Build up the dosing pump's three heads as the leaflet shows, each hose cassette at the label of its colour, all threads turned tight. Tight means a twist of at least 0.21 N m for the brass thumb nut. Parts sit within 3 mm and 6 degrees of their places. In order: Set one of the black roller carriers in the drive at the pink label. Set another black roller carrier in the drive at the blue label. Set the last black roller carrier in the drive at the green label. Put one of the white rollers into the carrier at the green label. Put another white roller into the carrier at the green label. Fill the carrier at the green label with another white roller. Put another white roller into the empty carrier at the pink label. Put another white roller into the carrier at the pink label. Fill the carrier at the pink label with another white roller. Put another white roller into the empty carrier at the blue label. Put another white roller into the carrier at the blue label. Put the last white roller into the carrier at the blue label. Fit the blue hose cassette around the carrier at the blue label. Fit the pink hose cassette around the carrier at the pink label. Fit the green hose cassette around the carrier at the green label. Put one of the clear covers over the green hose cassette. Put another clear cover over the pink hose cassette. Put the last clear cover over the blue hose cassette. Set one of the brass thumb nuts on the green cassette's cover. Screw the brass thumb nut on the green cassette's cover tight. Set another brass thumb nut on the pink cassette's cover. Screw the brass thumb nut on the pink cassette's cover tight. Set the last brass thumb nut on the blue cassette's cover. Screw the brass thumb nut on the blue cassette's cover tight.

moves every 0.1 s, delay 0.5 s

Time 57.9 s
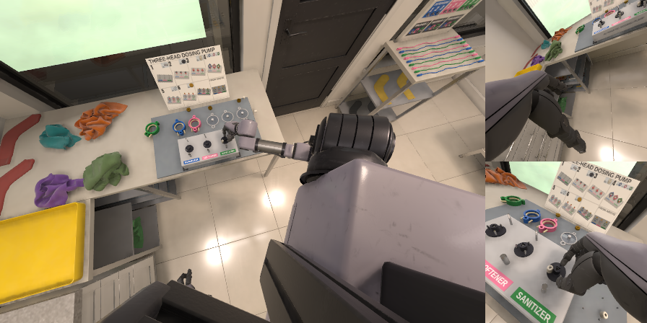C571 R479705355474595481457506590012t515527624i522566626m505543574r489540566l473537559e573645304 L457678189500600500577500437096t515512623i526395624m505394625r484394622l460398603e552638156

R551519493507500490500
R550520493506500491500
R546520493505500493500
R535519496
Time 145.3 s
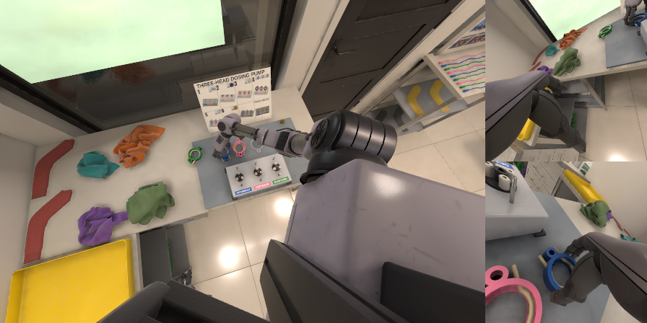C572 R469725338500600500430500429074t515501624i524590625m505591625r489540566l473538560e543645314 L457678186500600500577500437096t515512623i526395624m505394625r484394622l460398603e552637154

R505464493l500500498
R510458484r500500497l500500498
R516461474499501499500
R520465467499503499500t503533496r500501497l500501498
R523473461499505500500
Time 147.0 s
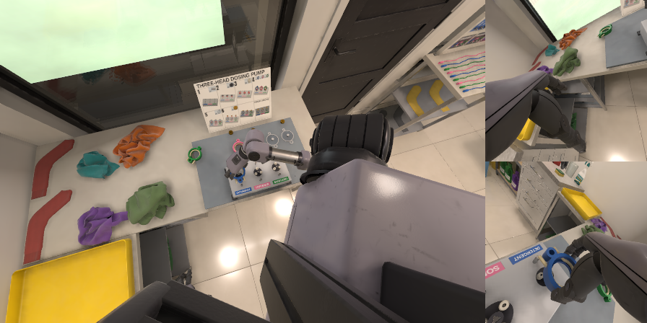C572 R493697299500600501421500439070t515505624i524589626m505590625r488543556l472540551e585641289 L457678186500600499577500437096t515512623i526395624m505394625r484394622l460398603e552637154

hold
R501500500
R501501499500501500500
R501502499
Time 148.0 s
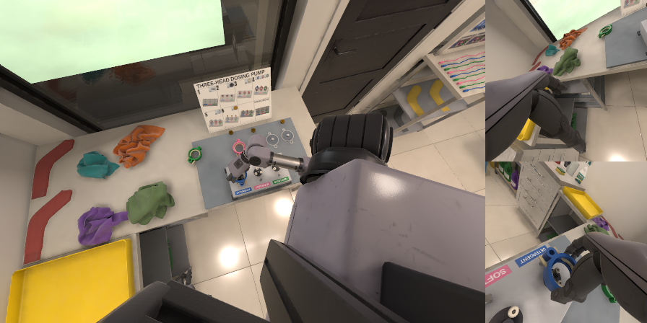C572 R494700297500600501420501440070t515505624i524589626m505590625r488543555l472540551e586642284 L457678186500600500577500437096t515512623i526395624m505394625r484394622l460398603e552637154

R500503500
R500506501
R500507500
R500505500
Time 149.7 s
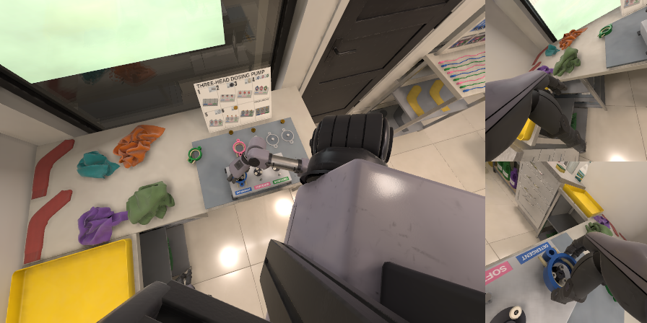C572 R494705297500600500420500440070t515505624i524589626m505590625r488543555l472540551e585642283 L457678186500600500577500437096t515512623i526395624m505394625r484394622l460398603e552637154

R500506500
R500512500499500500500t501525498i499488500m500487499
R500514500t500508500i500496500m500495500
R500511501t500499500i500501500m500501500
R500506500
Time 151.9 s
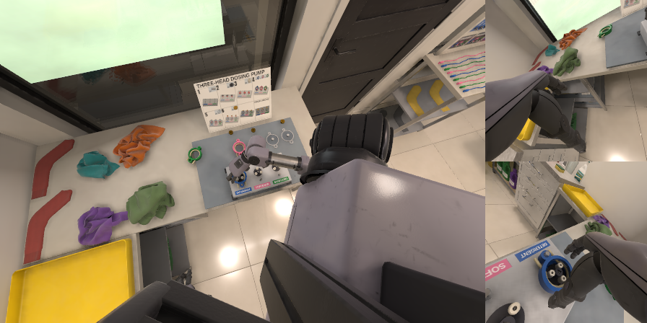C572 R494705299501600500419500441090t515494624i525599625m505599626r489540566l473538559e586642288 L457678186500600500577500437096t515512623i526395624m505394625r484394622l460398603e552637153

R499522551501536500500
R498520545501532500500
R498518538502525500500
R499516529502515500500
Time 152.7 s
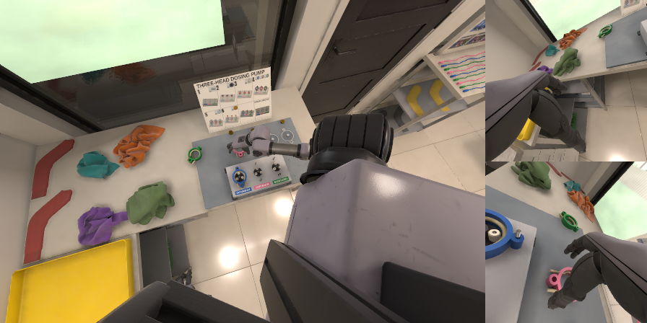C572 R493715336500600498402501520090t515494624i525599625m505599625r489540566l473538560e586639301 L457678186500600500577500437096t515512623i526395624m505394625r484394622l460398603e552637153

hold
hold
R500507500
R500512499t500502500i500498500m500499500
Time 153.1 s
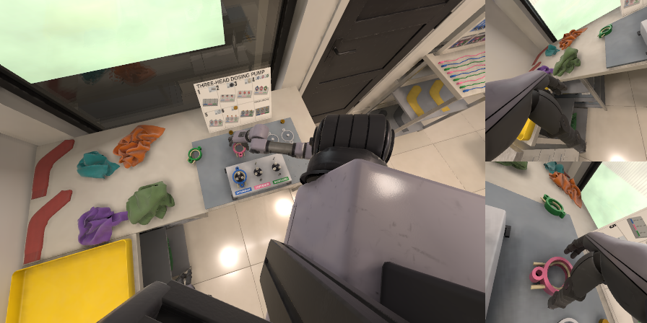C572 R493720345500600500406500533090t515494624i525599625m505599625r489540566l473538560e581640303 L457678186500600500577500437096t515512623i526395624m505394625r484394622l460398603e552637154

R500512499t500506500i500495500m500495500
R500509500
Rt500505500i500496500m500495500
Rt500505500i500496500m500495500
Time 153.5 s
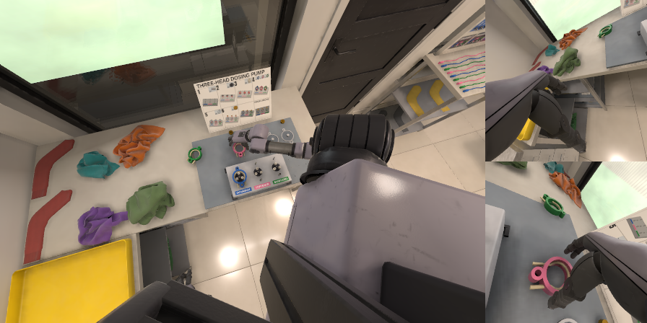C572 R493720345500600500406500533090t515494624i525599625m505599625r489540566l473538560e581640302 L457678186500600500577500437096t515512623i526395624m505394625r484394622l460398603e552637154

Rt500505500i500496500m500495500
Rt500505500i500496500m500495500
Rt500501500i500500499m500499500
Rt500513500i500495500m500495499r500500499l500500499
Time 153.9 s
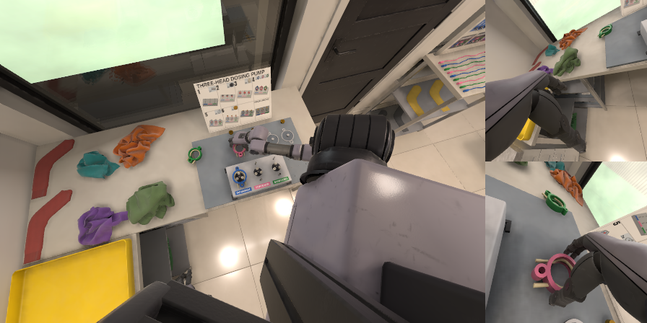C572 R493725345500600500406500533081t515499624i525595626m505595625r489540566l473538560e579642301 L457678186500600500577500437096t515512623i526395624m505394625r484394622l460398603e552637154

Rt501525499i499489501m500489499r500500497l500500497
R500500500t502533497i499485501m500485498
Ri499485500m500484498r500500497l500500498
Rt502532496i499483500m500483498r500500497l500500498
R500498500r500500497l500500498
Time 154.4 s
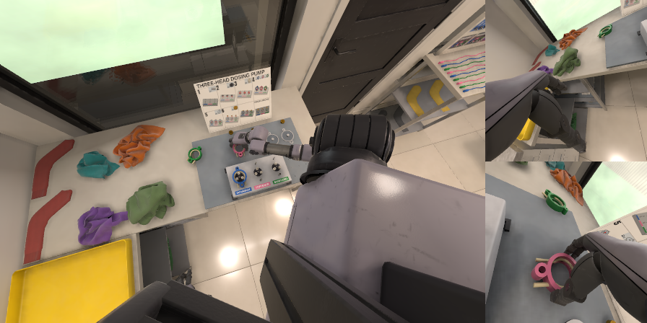C572 R493725345500600500406500533074t515502624i525591625m505591626r489540566l473538560e579642301 L457678186500600500577500437096t515512623i526395624m505394625r484394622l460398603e552637154

R501487499r500500497l500500498
R502474497
R506462491t503532496r500501497l500501498
R511458483
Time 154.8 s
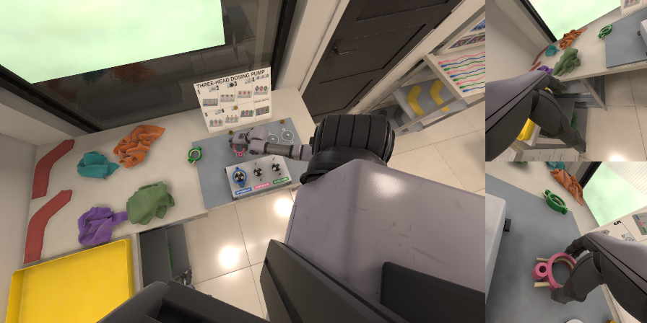C572 R493725345500600500406500533070t515505625i524590626m505591625r489540563l473538557e579642301 L457678186500600500577500437096t515512623i526395624m505394625r484394622l460398603e552637154

R518461473500498500500
R522468466499497500500r500501499l500501498
R525474460499497501500
R526480458499496500500
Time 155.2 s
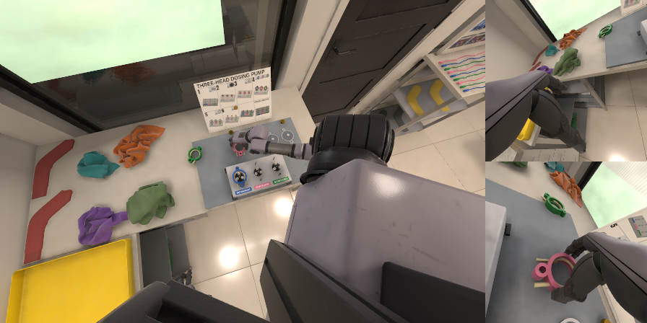C572 R493720345500600500406500533070t514505625i524590626m505591625r489540559l473538554e582640302 L457678186500600500577500437096t515512623i526395624m505394625r484394622l460398603e552637154

R527486457500496500500r500501499l500501499
R527488456500496500500
R527493457499496500500
R525498460499497500500
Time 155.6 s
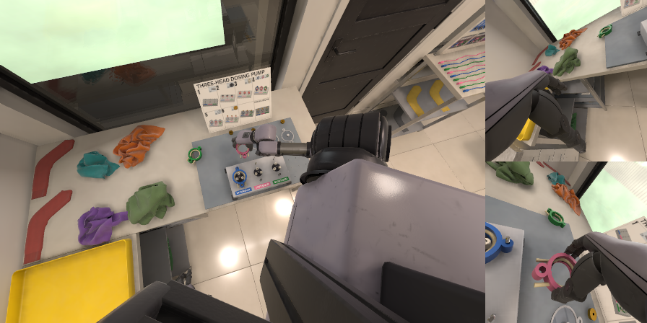C572 R500704335500600500405500531070t514505625i524590626m505591625r488541557l473539552e596631302 L457678186500600500577500437096t515512623i526395624m505394625r484394622l460398603e552637153

R518506472
R509512484
R504510494
hold
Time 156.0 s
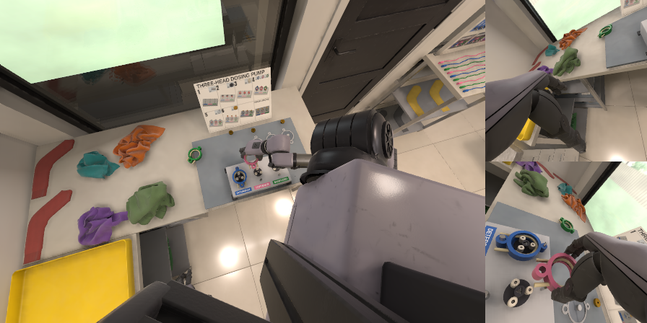C572 R511697317500600501403500526070t514505625i524590626m505591625r488542556l472540551e608624287 L457678186500600500577500437096t515512623i526395624m505394625r484394622l460398603e552637154

hold
hold
Rt504532496
hold
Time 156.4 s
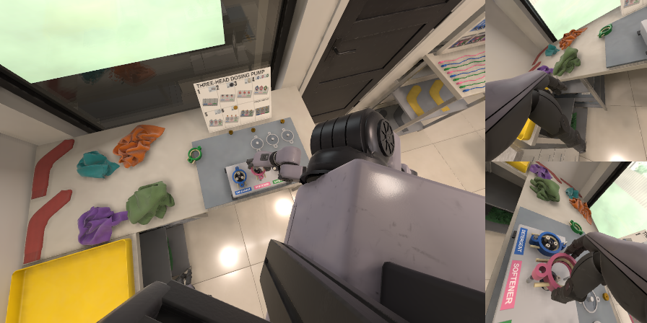C572 R519699304500600500403500524070t514505625i524590626m505591625r488543556l472540551e611621269 L457678186500600499577500437096t515512623i526395624m505394625r484394622l460398603e552637154

hold
R500500499499500500500
R501501499498500500500
R501502500498500500500
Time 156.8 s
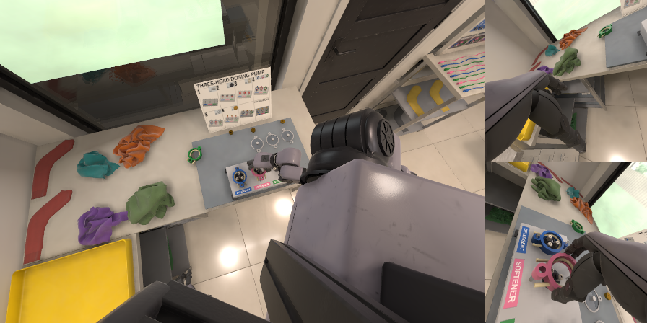C572 R519700304500600500403500523070t514505625i524590626m505591625r488543556l472540551e611621269 L457678186500600500577500437096t515512623i526395624m505394625r484394622l460398603e552637154

R500504500
R500505500
R500505500
hold
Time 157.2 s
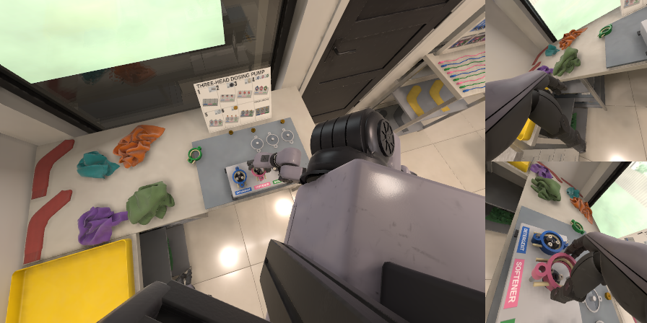C572 R519700304500600499403500523070t516505625i524590626m505590625r488543556l472540551e611621269 L457678186500600500577500437096t515512623i526395624m505394625r484394622l460398603e552637154

R500501500
hold
hold
R500503500500499500500
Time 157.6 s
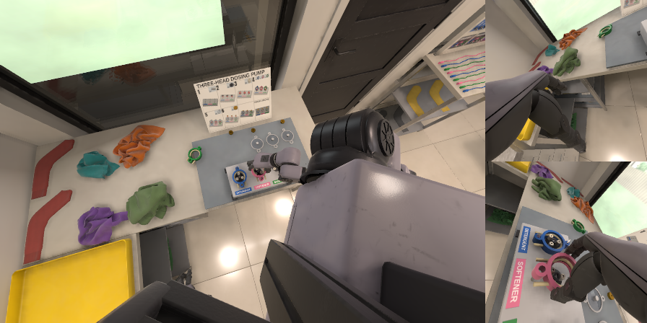C572 R519701304500600498403500523070t516505625i524590626m505590625r488543556l472540551e611621270 L457678186500600500577500437096t515512623i526395624m505394625r484394622l460398603e552637154

R500506501
R500506501500499500500
R500504500500499500500
R500503500
hold
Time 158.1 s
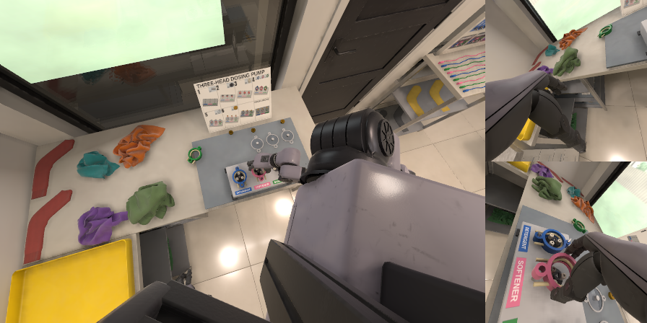C572 R519702304500600498403500523070t516505625i524590626m505590625r488543556l472540551e611621270 L457678186500600500577500437096t515512623i526395624m505394625r484394622l460398603e552637154

R500501500
Rt501532496
hold
R501500500500501500500
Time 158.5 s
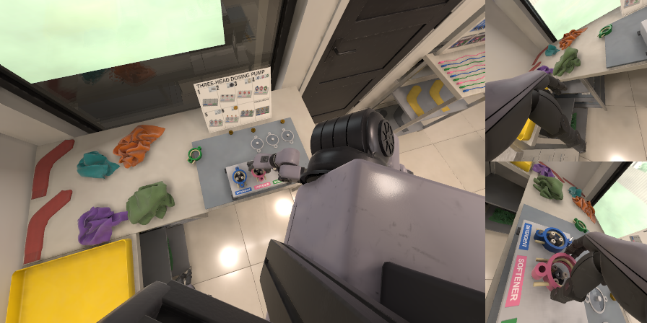C572 R519704304500600498402500522070t516505625i524590626m505590625r488543556l472540551e610622271 L457678186500600500577500437096t515512623i526395624m505394625r484394622l460398603e552637154

R500500501
R500501501500500500500
R499502500500499500500
R500503499
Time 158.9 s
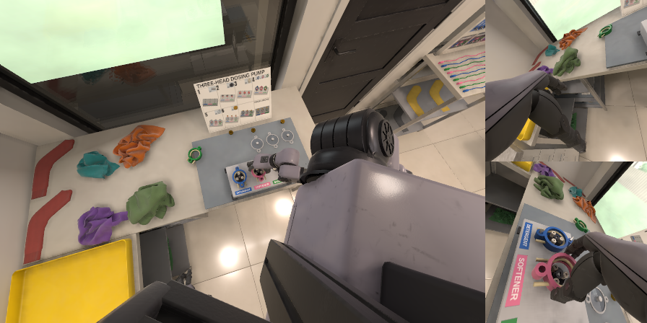C572 R519705304500600498402500522070t515505625i524590626m505590625r488543556l472540551e610622271 L457678186500600500577500437096t515512623i526395624m505394625r484394622l460398603e552637154

hold
hold
hold
R500501500501500500500
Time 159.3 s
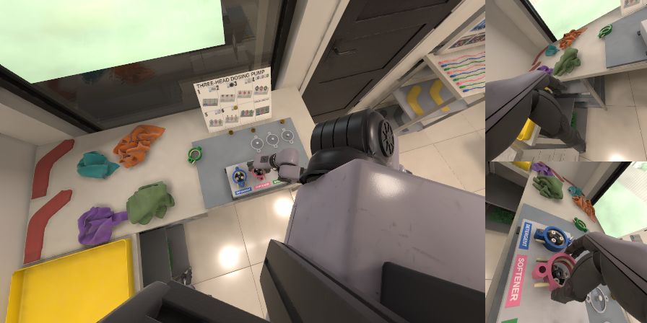C572 R519705304500600497403500523070t515505625i524590626m505590625r488543556l472540551e610622271 L457678186500600500577500437096t515512623i526395624m505394625r484394622l460398603e552637154

R500504499502501500500t504532496
R500509498
R500512499t502524498i499488500m500487499
R500512500t500508500i500496500m500496500
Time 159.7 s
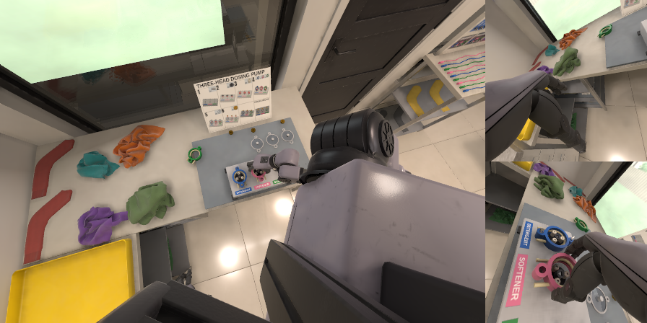C572 R519706304500600497402500522070t514505625i524590626m505590625r488543556l472540551e609623271 L457678186500600500577500437096t515512623i526395624m505394625r484394622l460398603e552637154

R500509500t499500500i500501500m500501500
R500505500t500499500
Ri500501500m500501500
Rt500500501i500501500m500501500
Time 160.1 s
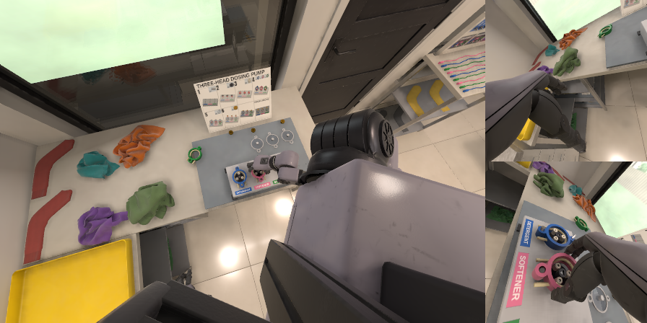C572 R519708304500600499403500523070t515505625i524590626m505590625r488543556l472540551e608624268 L457678186500600500577500437096t515512623i526395624m505394625r484394622l460398603e552637154

Rt500498500i500503500m500503500
Rt500493500i501506500m500506500r500499503l500499502
Rm500504500r500498506l501498505
Rt501496500i500502500r500497506l501498506
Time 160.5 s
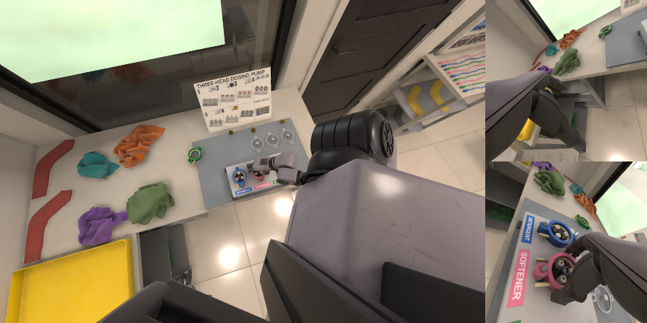C572 R519711304500600499403500523074t514503624i525592626m505592625r488543556l472540551e607625268 L457678186500600500577500437096t515512623i526395624m505394625r484394622l460398603e552637154

Rr500499506l500499505
R500498500r500500504l500499504
R499487500r500500503
R496475501
R485471505r500500501
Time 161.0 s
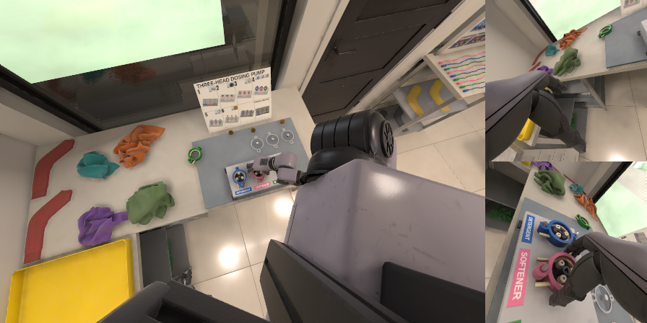C572 R519712304500600499403500523086t514497625i525598626m505597625r488541559l473539553e607625268 L457678186500600500577500437096t515512623i526395624m505394625r484394622l460398603e552637154

R471475510t500498500i500502500m500502500
R458486514
R452497516500499500500
R449505517500498500500
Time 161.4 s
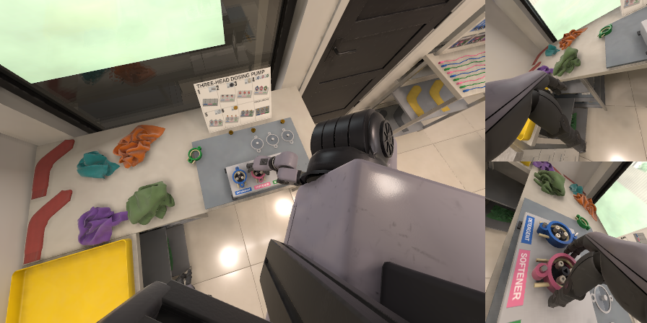C572 R519710304500600499403500523087t515496625i525598626m505597625r489540565l473537559e607625268 L457678186500600500577500437096t515512623i526395624m505394625r484394622l460398603e552637154

R449509517
R451511516500499500500
R451512516500499500500
R450513517501499500500
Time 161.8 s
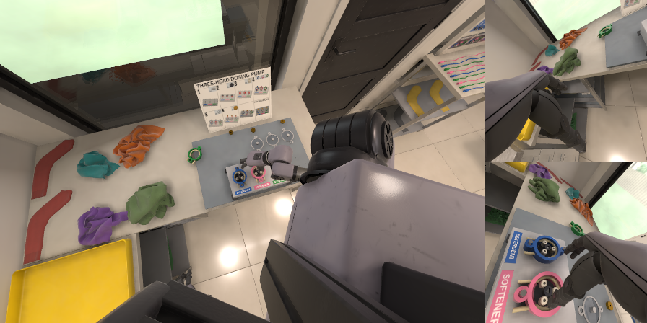C572 R509700307500600499403500523090t515494625i525599626m505599625r489540566l473537559e603629271 L457678186500600500577500437096t515512623i526395624m505394625r484394622l460398603e552637154

R451513517501499500500
R451512516
R452512516500499500500
R451512516
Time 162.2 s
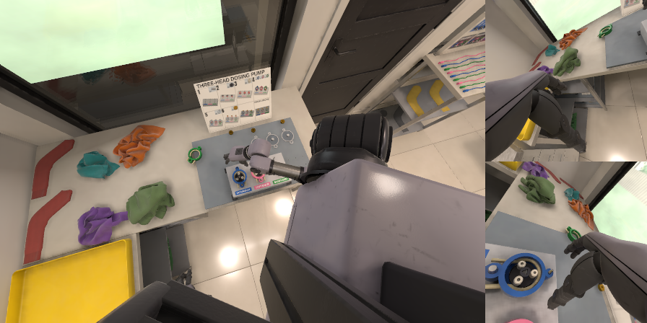C572 R488703314500600499402500521091t515494625i525600626m505599625r489540566l473537559e584643276 L457678186500600500577500437096t515512623i526395624m505394625r484394622l460398603e552637154

R451512516501499501500
R451512516501498501500
R452512517
R454512517501499500500
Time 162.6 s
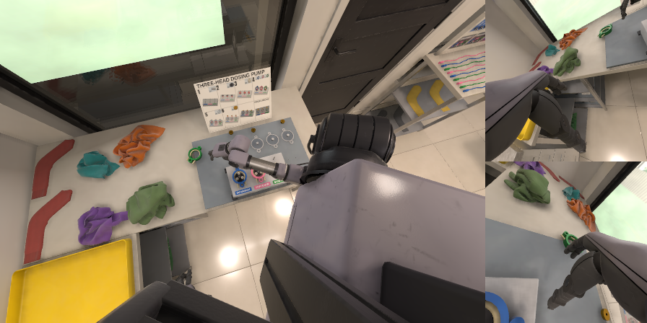C572 R467709321501600499402501519091t515494625i525600626m505599625r489540566l473537559e562651281 L457678186500600500577500437096t515512623i526395624m505394625r484394622l460398603e553637154

R456512515
R467512510
R479510506
R492507503
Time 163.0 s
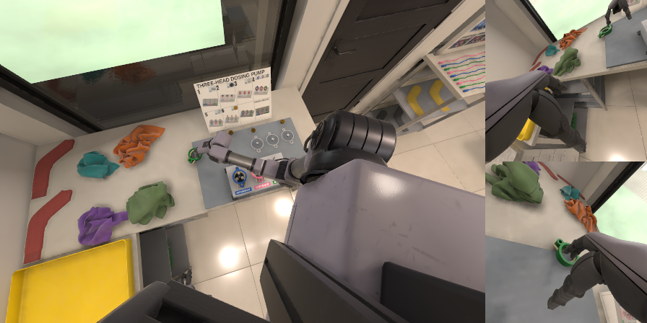C572 R446714328500600499401500517091t515494625i525600626m505599625r489540566l473537559e540652287 L457678186500600500577500437096t515512623i526395624m505394625r484394622l460398603e553637154

hold
hold
hold
hold
